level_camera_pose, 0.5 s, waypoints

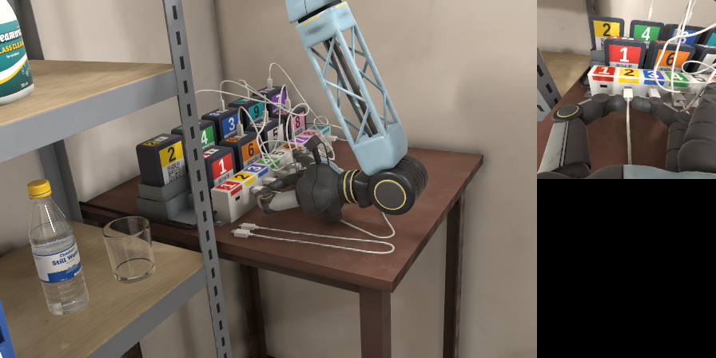R -45 439 1028, -83 19 52, 53 -3 85, 8, tips 0 -14 158, 30 124 158, 0 18 160, -30 126 155. Base. Camera 484, -3 37 93, 100 9 0
R489610507417519552553497585008t500500500i500500500m500500500r500500500 B500500500

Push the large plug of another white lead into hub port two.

R487610508417519552552497585000t500513492m500479488
